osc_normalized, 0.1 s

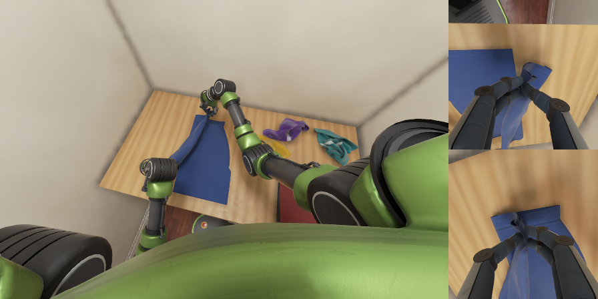R 685 -56 932, 11 9 -99, -50 -86 -13, 1, tips 0 -8 145, 12 11 146, -12 10 146. L 359 205 968, 13 4 -99, 52 85 10, 0, tips 0 4 145, 12 -8 146, -12 -9 146. Base. Head -12 64. Camera 90 -20 1662, 43 -9 -90, -21 -98 0

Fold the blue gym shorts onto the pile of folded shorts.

[0.001, 0.006, -0.001, 0.000, 0.000, 0.000, 1.00, 0.000, 0.000, 0.000, 0.000, 0.000, 0.000, 0.000, 0.000, 0.000, 0.002, 0.005, -0.002, 0.000, 0.000, 0.000, 1.00, 0.000, 0.000, 0.000, 0.000, 0.000, 0.000, 0.000, 0.000, 0.000, 0.001, 0.002, -0.001, 0.000, 0.000]
